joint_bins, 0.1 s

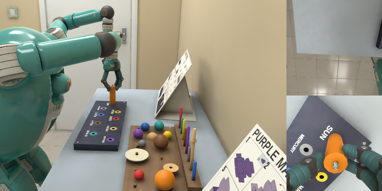R joints 127 -4 -78 67 100 -86 56, 328 255 105, 0 0 -100, 75 66 0, 21, tips 0 -19 145, 12 18 146, -12 19 146. L joints 133 132 -93 126 -71 104 -67, 283 460 216, 0 0 -100, 0 -100 0, 126, tips 0 75 145, 12 -74 147, -12 -74 147. Torso joints 418. Base. Camera 482 -1042 508, 0 95 -32, 100 1 3

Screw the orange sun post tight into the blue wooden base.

129 127 128 126 129 128 162 12 128 128 128 128 128 128 128 128 128 128 128 128 128 128 128 128 255 128 128 128 128 128 128 128 128 128 128 128 128 128
